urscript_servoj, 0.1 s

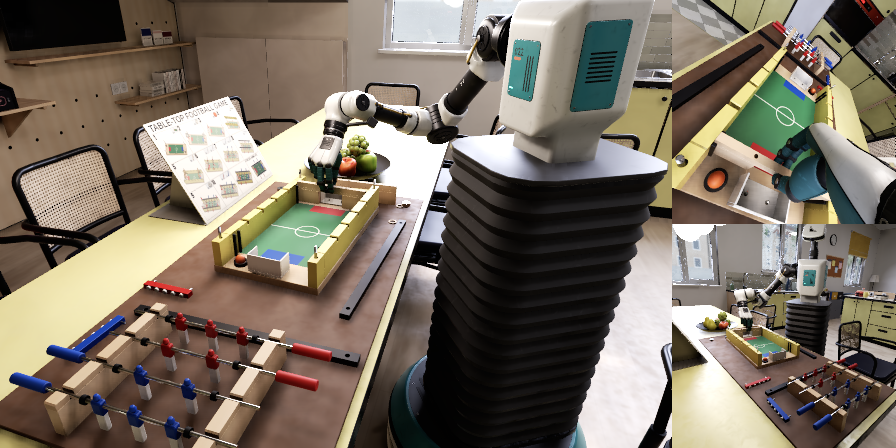R joints 2 41 117 62 -81 -31, 407 -302 840, -3 -5 -100, 62 78 -6, 8, tips 15 33 125, 23 54 125, 6 57 125, -10 43 56, -22 42 51. Torso joints 335. Base. Camera 636 799 1286, -19 -87 -45, -98 22 0
servoj([0.0420, 0.7226, 2.0467, 1.0805, -1.4148, -0.5429])
rq_move(234)
set_thumb([0.015, 0.033, 0.125])
set_index([0.023, 0.054, 0.125])
set_middle([0.006, 0.057, 0.125])
set_ring([-0.010, 0.043, 0.056])
set_little([-0.022, 0.042, 0.051])
set_torso([0.335])
set_base([0.000, 0.000, 0.0000])

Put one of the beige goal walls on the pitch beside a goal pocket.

servoj([0.0386, 0.7058, 2.0343, 1.0657, -1.4122, -0.5592])
rq_move(255)
set_thumb([0.017, 0.045, 0.121])
set_index([0.021, 0.046, 0.122])
set_middle([0.006, 0.052, 0.123])
set_base([0.000, 0.000, 0.0001])
